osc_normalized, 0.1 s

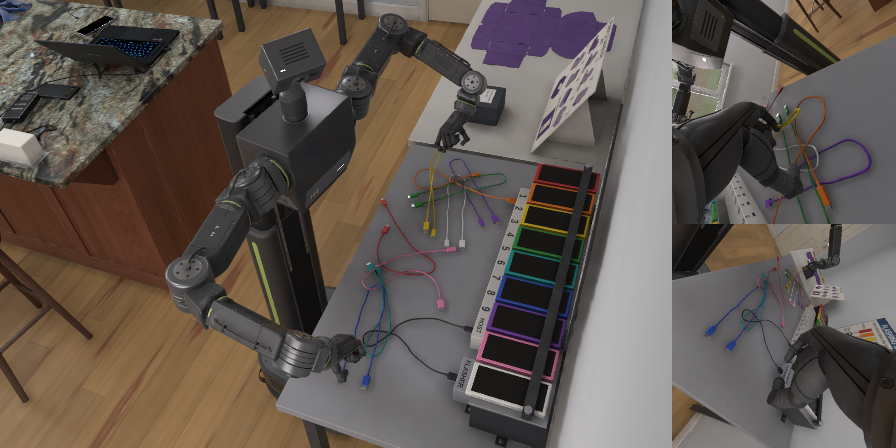R 479 -419 196, 34 7 -94, -21 98 0, 15, tips 14 20 90, 14 59 92, 5 36 63, -8 34 55, -18 33 50. L 273 412 90, 30 -17 -94, 50 86 0, 34, tips 13 -8 93, 12 -71 93, 5 -36 63, -8 -34 55, -18 -33 49. Base. Camera 984 -962 1370, -47 52 -71, 81 57 -11

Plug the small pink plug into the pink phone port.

[0.000, 0.000, 0.000, 0.000, 0.000, 0.000, 0.63, 0.000, 0.000, 0.000, 0.000, 0.000, 0.000, 0.000, 0.000, 0.000, 0.000, 0.000, 0.000, 0.000, 0.000, 0.000, 0.000, 0.000, 0.000, 0.000, 0.000, 0.000, 0.16, 0.000, 0.000, 0.000, 0.000, 0.000, 0.000, 0.000, 0.000, 0.000, 0.000, 0.000, 0.000, 0.000, 0.000, 0.000, 0.000, 0.000, 0.000]
